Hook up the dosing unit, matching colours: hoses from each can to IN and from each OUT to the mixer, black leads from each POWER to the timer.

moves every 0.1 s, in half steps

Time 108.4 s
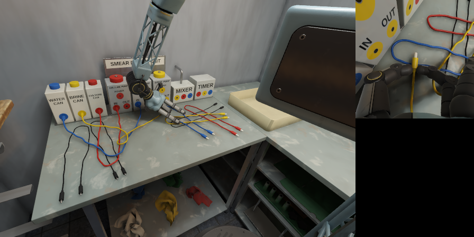C535 R495634452544579542578489438007t500483658i530624658m500514660r470623658e511475402

Ri500492507r500493506
Ri500493506r500493506
R500500500i500493505r500492506
Ri500496503
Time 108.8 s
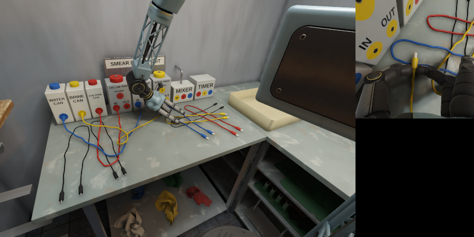C535 R495634452545579542578488438007t500483658i530614666m500513660r470619662e512475402

R500490500t500506497i500499500m500490495r500496503
R499474502i500499500r500495504
R499458502501496502500t500507496m500489494r500496503
R500448500500490500500m500488494
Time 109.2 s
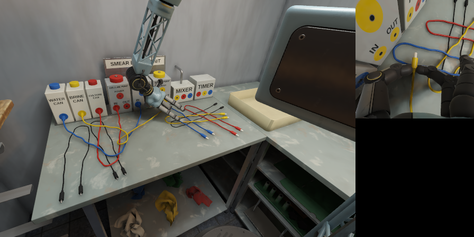C535 R495629452543579542579489440007t500483658i530613666m500513660r470615665e512470402

R500446500500480500500t500508495m500487493r500499500
R498452501498468499500r500499500
R496458501498456499500t500509495m500486492
R496464501499446498500
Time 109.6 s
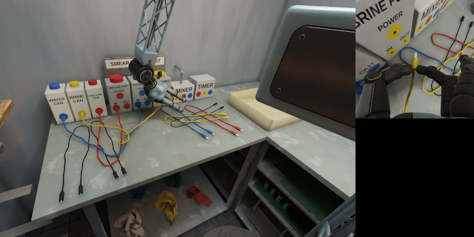C535 R494617452530580552593488465007t500483659i530613666m500513661r470612666e512456400

R498478501501444498500t500510494i500499501m500485491r500499501
R497494503500448500500e493472488
R497508503498450499500t500511493m500483490e496484493
R497518503498450499500
